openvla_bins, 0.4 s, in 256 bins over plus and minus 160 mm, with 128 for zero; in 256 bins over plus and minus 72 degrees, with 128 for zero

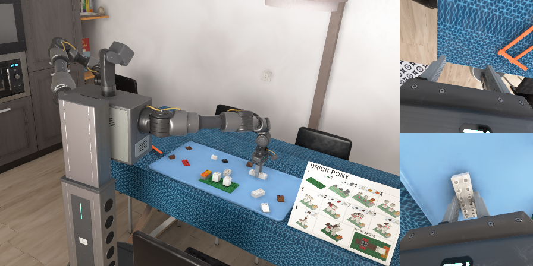R 320 219 2005, -7 91 41, -54 31 -78, 31. L -581 -116 2201, -7 91 41, 83 28 -48, 85. Base. Camera 1025, 7 -91 -41

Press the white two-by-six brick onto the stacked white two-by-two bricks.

120 120 120 128 128 128 47 128 128 128 128 128 128 197 128 128 128
